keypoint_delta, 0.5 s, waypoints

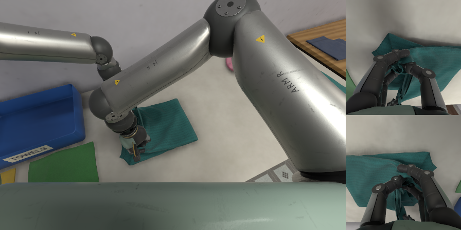R -131 561 199, 5 100 1, -92 5 -38, 0, tips 0 -1 141, 23 -3 141, 0 15 148, -23 -4 141. L -201 560 388, 6 100 2, 92 -6 38, 0, tips 0 2 142, 23 4 142, 0 -15 148, -23 0 143. Base. Head 0 58. Camera 651, 0 85 53, 100 0 0

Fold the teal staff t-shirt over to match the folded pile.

R466539484503500503503501503t500515491i500499499m500479492r500499500 L467538487505498502505499502t500485491i500500500m500519493r500503498 B500500500
